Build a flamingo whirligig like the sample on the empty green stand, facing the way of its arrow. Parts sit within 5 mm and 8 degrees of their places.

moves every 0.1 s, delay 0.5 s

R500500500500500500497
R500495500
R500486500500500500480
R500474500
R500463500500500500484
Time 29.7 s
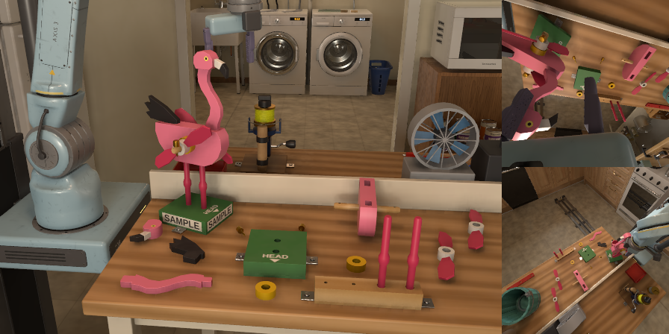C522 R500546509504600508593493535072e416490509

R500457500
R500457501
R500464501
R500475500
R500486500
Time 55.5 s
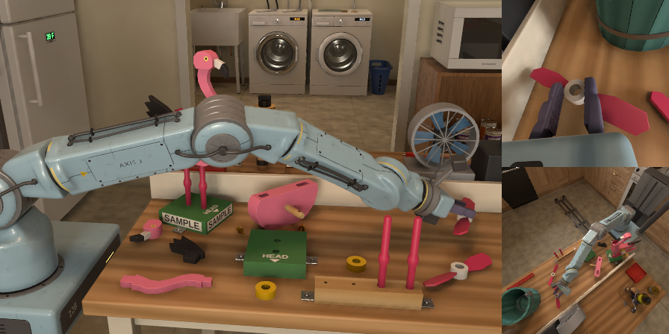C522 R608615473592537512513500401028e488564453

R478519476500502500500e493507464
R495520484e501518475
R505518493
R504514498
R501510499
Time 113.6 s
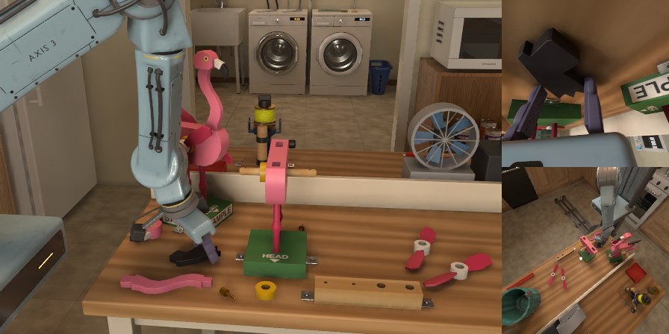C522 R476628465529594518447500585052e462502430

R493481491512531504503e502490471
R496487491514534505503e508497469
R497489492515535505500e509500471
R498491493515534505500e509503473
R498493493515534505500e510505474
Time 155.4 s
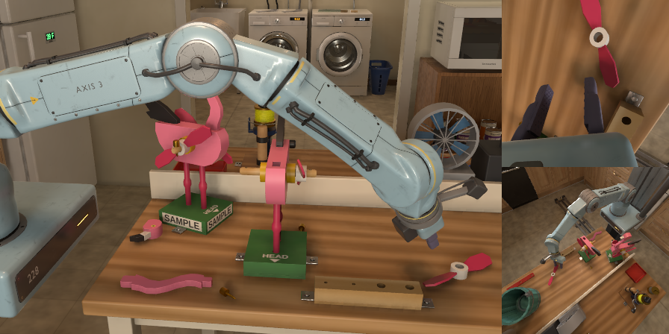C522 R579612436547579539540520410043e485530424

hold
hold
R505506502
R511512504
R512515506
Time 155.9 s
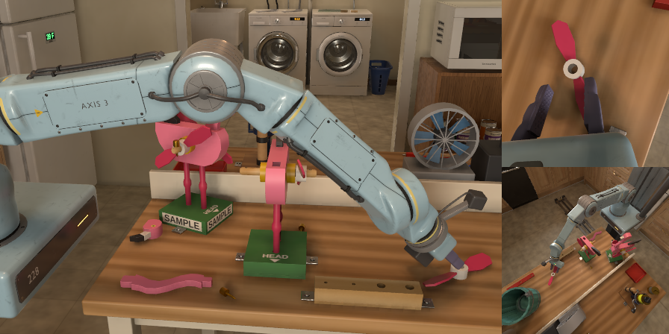C522 R588619434566571525536500407043e487536422

R511512504
R510510503
R508509503499500500490
R504506505
R502503505
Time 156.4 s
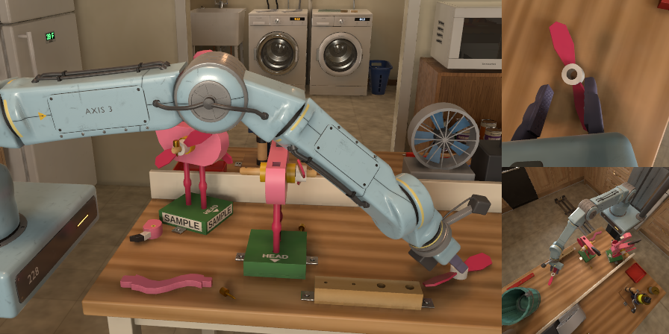C522 R591622435566571525536500407043e488541424

R501502503
hold
hold
R500499500500500500483
hold
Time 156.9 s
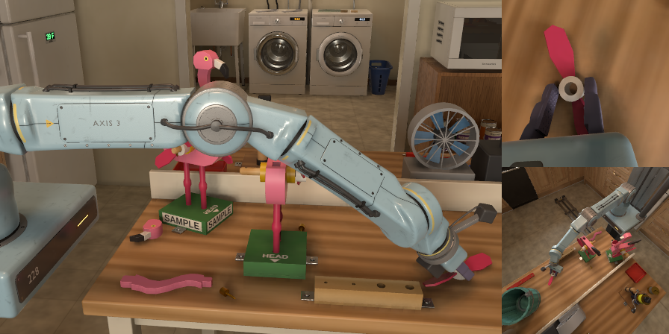C522 R594627437566571525536499407033e489552429

R500500500
hold
hold
hold
R499490499
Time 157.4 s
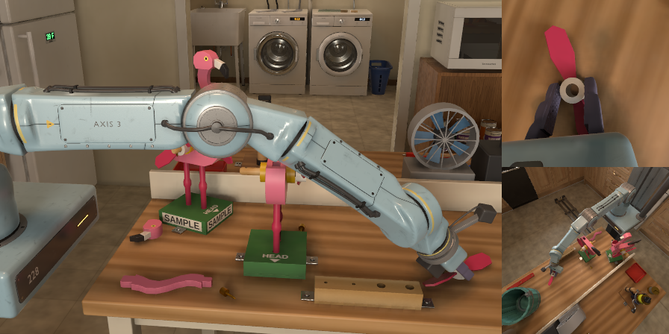C522 R595627438566571525536499407028e489553430

R498479497499499500500
R493468489495496498500
R486464481489492496500
R479461473484487495500
R475461470480483494500
R471460469476481494500
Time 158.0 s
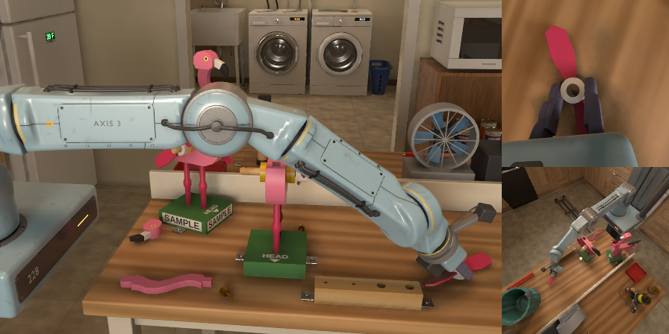C522 R595626438566571525536499407028e489551429

R469461472474480494500
R467462475472477494500
R466465477471476494500
R466469481471477495500
R466471484470477495500
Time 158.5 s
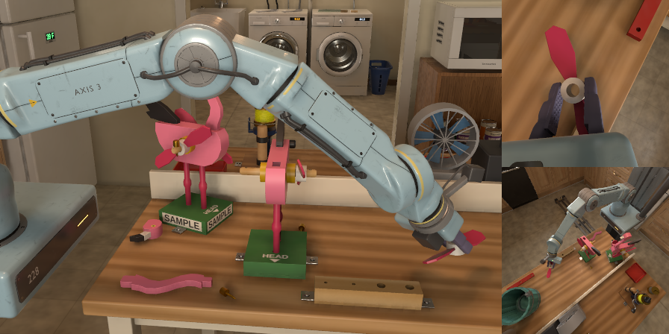C522 R586606426568571521551475418028e483525419

R466473487470477496500
R465475488470477497500
R466477492470477498500
R466479495470476498500
R465481497470476499500
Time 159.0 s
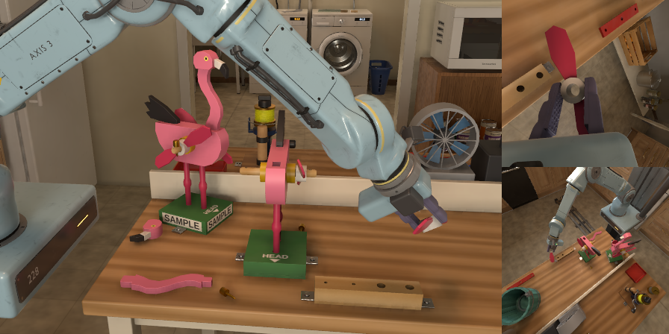C522 R568586414569572511571437469028e468500406

R465483499470477500500
R464485503470477501500
R463487505470478501500
R462489508470478502500
R461491513470478503500
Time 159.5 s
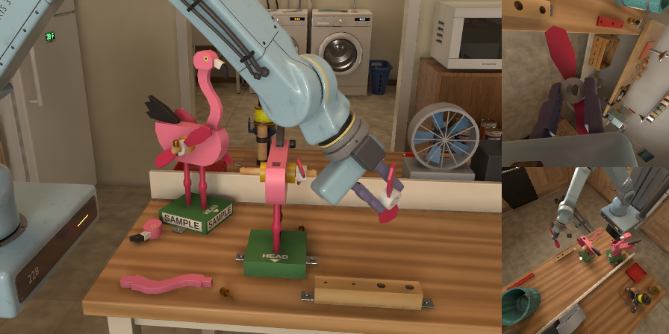C522 R549573409570571502565435539028e452482406

R458494519472479503500
R457498524476482503500e474486532
R457504531485489502500e477489525
R460510535e482494522
R464516540
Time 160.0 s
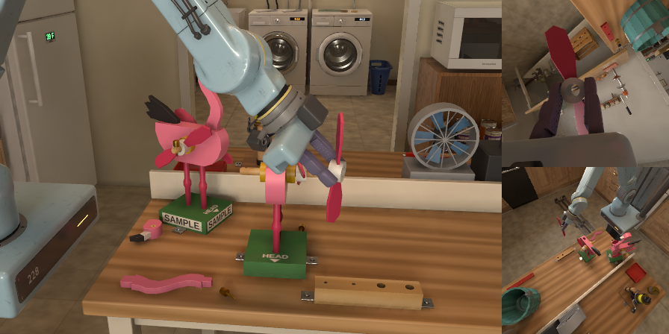C522 R529565411570571492537474589028e438468420

R469521543
R475525545
R480527545
R485529545
R489529542
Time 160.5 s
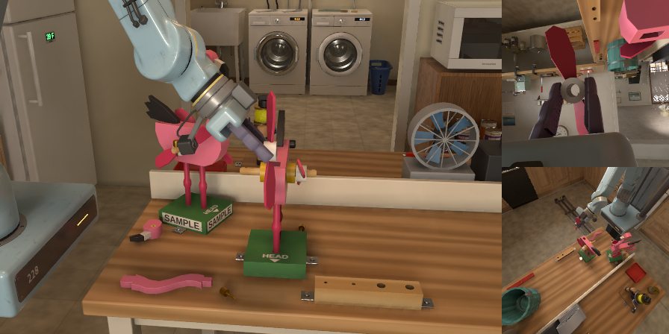C522 R506565425570569485512509599028e425461437

R493525534
R496518523
R498509512
hold
hold
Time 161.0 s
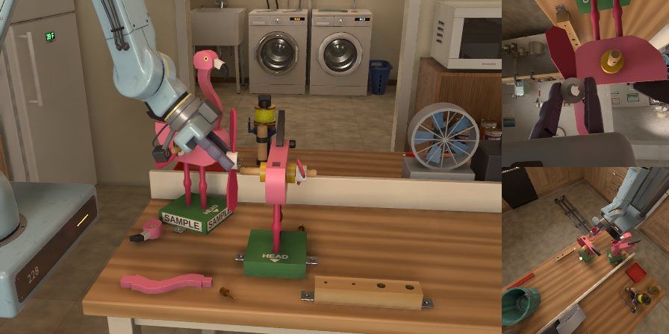C522 R493578450570569485512509599028e429466453

hold
hold
hold
R501500499
R504500499
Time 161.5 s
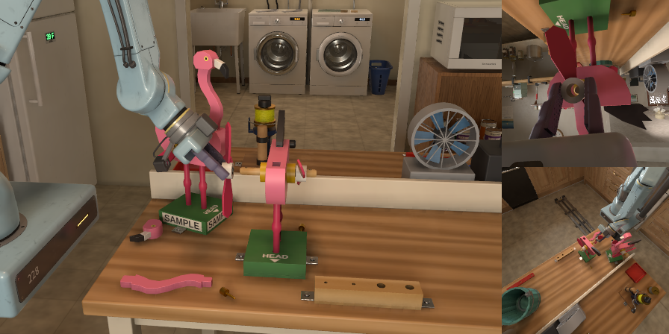C522 R491586461570570485512508599028e434472464

R506499499
R506499499
R505500499
R505500500
R506500500
R506500500
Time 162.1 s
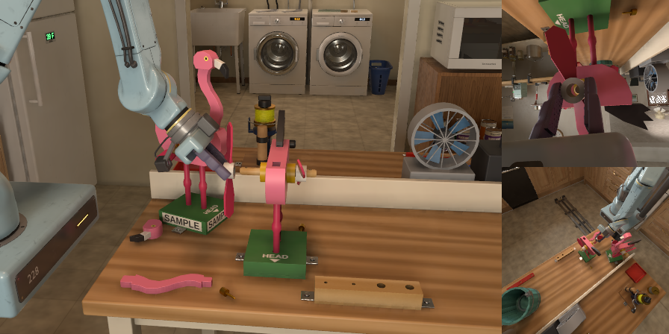C522 R492586460570570485512508599028e434472464

R506500499
R505500499
R505501499
R506501499
R506500499
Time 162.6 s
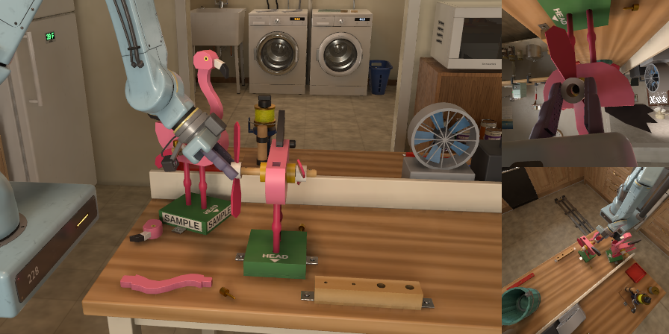C522 R495586460570570485512508599028e435472463

R505500500
R505500500
R506500499
R506500499
R506500500
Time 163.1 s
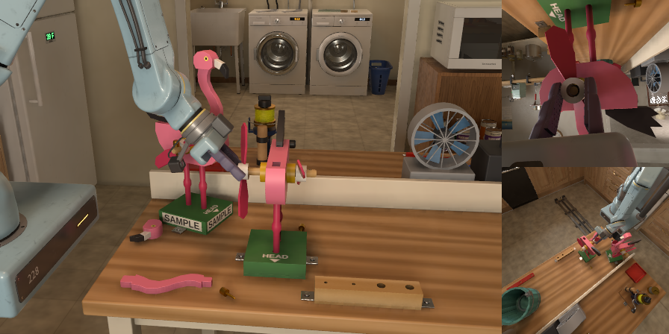C522 R498586460570570485512508599028e436473463

R505500500
R505500499
R504500499
hold
R501500500
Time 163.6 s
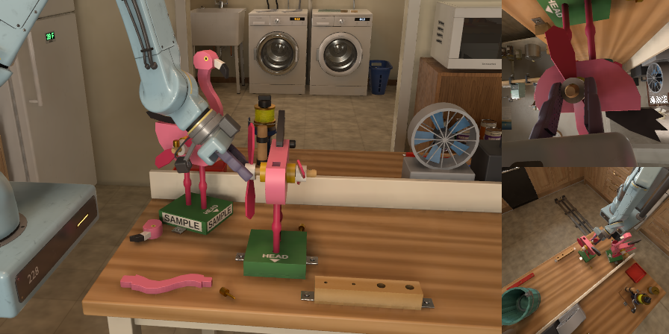C522 R501586459570570486512508599028e438474462

hold
hold
R500500500500499500513
hold
hold
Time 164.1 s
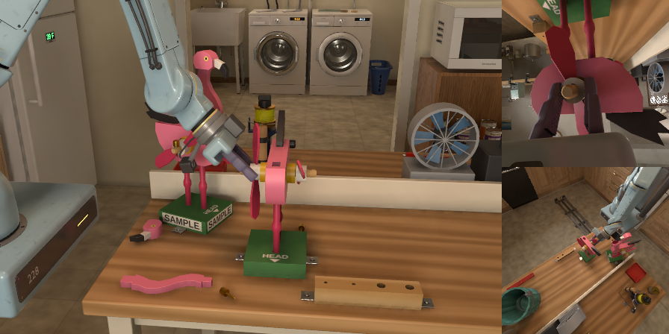C522 R503586459570570485512508599028e439474462

hold
R499499500
R496496502
R492492504
R483486504501503501500
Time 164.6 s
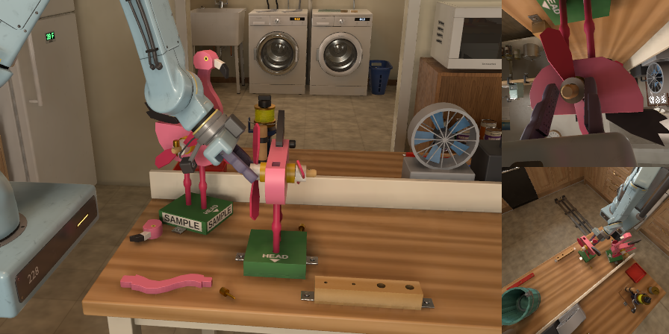C522 R503586459570570486511508599040e439474462

R474482501502506503490
R469495490505513506500
R468516477508522508489
R475532470508526509500
R483540468507524508500
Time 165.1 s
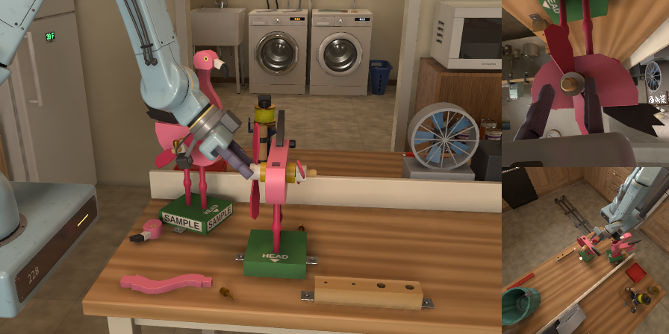C522 R501584460570570486512508599041e436473462

R492544469505521506500
R497546470504519505500
R501544474503516504500
R505541477502514504500
R506533483502510503500
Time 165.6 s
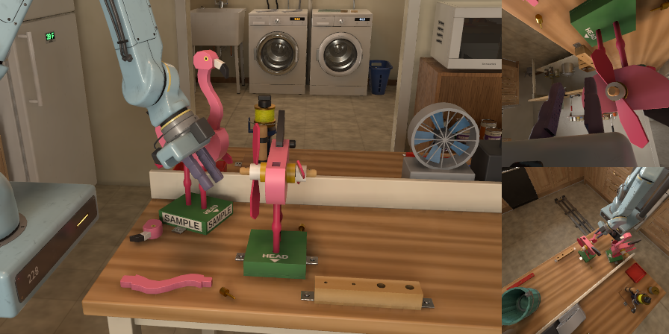C522 R486589451554580473544500590028e431470463

R505523489501507501500
R503513493
hold
R500500500500500501500
hold
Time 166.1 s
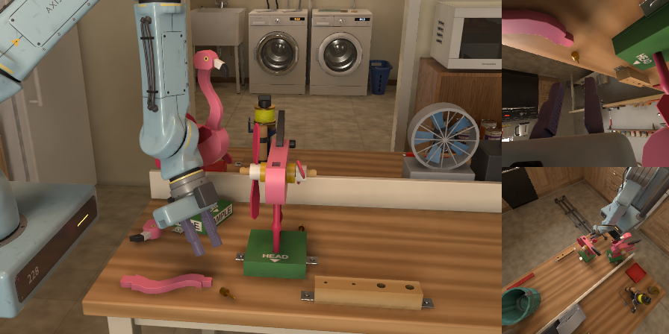C522 R486613436537586464570500571028e455487462

hold
R503507497
R506514494
R507516493
R506514494
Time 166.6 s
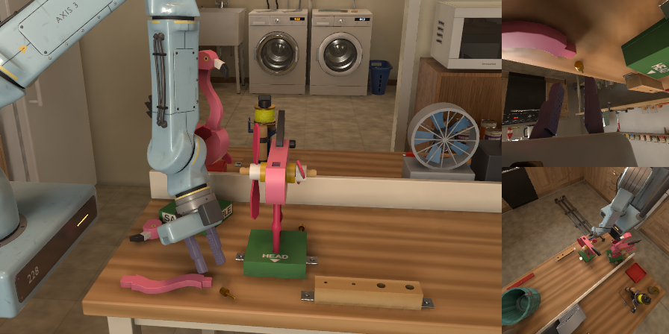C522 R487618434534586463573500568028e461493460

R505512495
R504511495500500500489
R501508495
R498503495
hold
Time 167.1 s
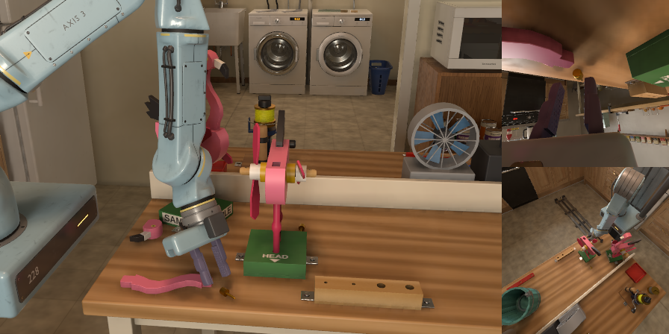C522 R489623431534586463573500568028e465497459

hold
hold
R500501500500500500483
hold
hold
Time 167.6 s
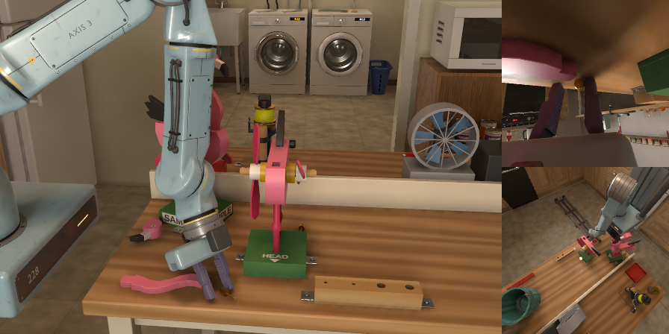C522 R490627429534586463573500568028e470502456

R500500500
hold
hold
R500490500
R501479499
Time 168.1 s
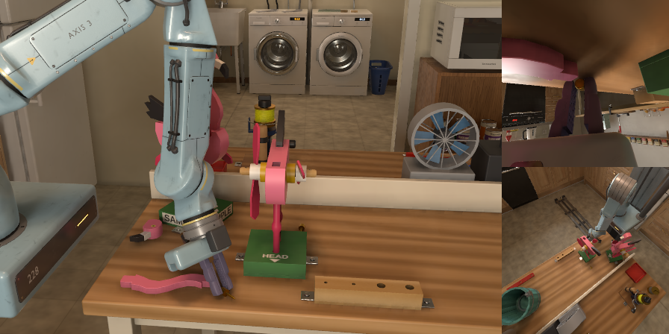C522 R490628429534586463573500568012e470502455

R506468494502500502500
R511464490505500506500
R512467489505500507500
R511474491505499506500
R512477493505499506500
R512477492506500507500
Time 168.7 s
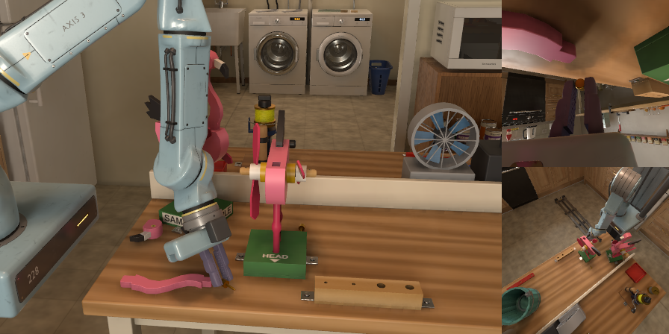C522 R490621428534587463573500568011e467498456

R515474495507500508500
R517471495508499509500e494498509
R517469495509499511500e498493490
R518467496511500513500e502491475
R521463499512499515500e505491465
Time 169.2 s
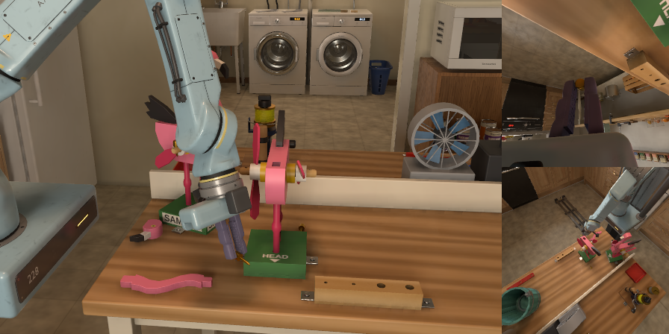C522 R496605423524593472572502569011e455485458

R522465502513499516500e510496461
R522468505514499517500e514502460
R521470508515499517500e517508461
R520473512516499516500e520513462
R518477516517499516500e523519463
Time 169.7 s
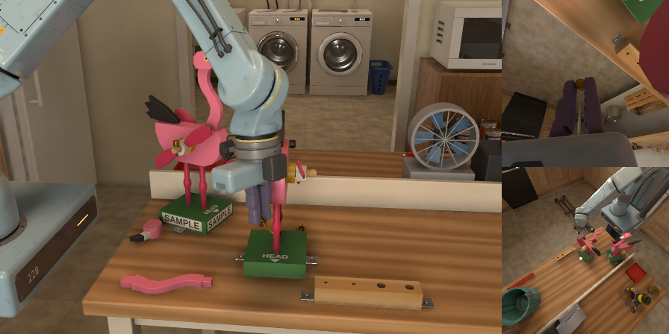C522 R506588421504599489571505570011e452483460

R518480519517499517500e526526463
R518485523518499518500e528533464
R516491530519499518500e530541467
R514496534520499519500e531549471
R511504539520499519500e530554479
